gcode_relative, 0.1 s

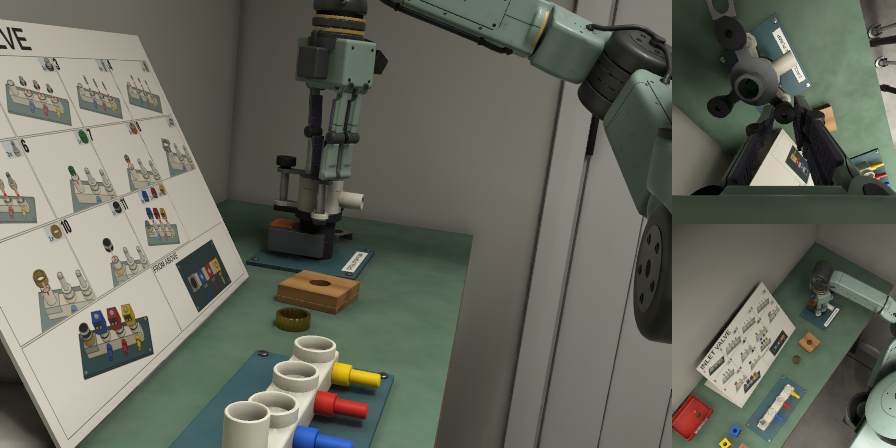R 609 -288 139, 0 0 -100, -85 52 0, 24. Base. Camera 409 593 261, 19 -96 -21, -97 -22 10

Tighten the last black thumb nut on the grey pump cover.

G91 G1 X0.0 Y-0.3 Z-0.1 A0.0 B0.0 C-9.3 S34.4
